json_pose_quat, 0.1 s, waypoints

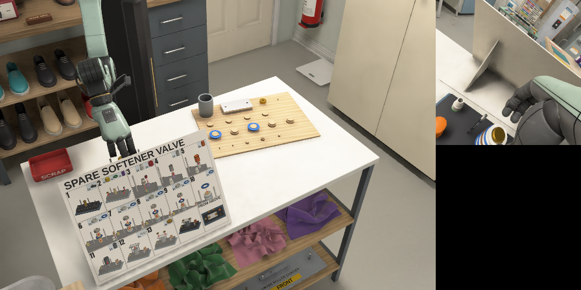R 637 306 153, 0 0 -100, 77 64 0, 48, tips 20 22 149, 31 90 150, 8 90 150, -14 48 80. Base. Camera 1536 791 1042, -73 -16 -66, -20 98 -1
{"arm": {"position": [0.637, 0.306, 0.153], "rotation": [0.002, -0.424, -0.906, 0.001], "gripper": 0.048, "thumb": [0.020, 0.022, 0.149], "index": [0.031, 0.090, 0.150], "middle": [0.008, 0.090, 0.150], "ring": [-0.014, 0.048, 0.080]}, "base": [0.000, 0.000, 0.000]}

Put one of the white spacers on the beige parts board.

{"arm": {"position": [0.636, 0.306, 0.133], "rotation": [0.000, -0.424, -0.905, -0.001], "gripper": 0.049, "index": [0.030, 0.090, 0.150], "ring": [-0.013, 0.048, 0.079]}}
